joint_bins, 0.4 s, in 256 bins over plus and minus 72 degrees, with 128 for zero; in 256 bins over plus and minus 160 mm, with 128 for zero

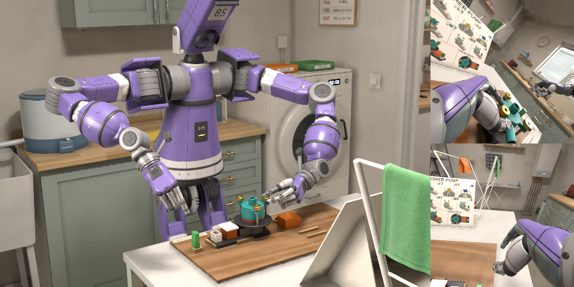R joints 113 76 -126 109 60 -27 77, 477 -298 165, 13 45 -88, 96 -27 0, 20, tips 15 23 125, 15 71 126, 7 43 74, -10 41 65. L joints 86 39 -125 85 49 34 103, 438 2 117, -32 -91 -28, -94 34 -1, 19, tips 15 -23 124, 15 -71 125, 6 -43 74, -10 -40 66. Torso joints 535. Base. Camera 1665 -889 665, -84 49 -24, 51 86 -3

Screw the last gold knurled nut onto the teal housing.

128 128 128 128 128 128 128 51 128 128 128 128 128 128 128 128 128 128 128 128 90 143 178 150 169 95 68 51 128 128 128 128 128 128 128 128 128 128 128 128 128 128 128 128
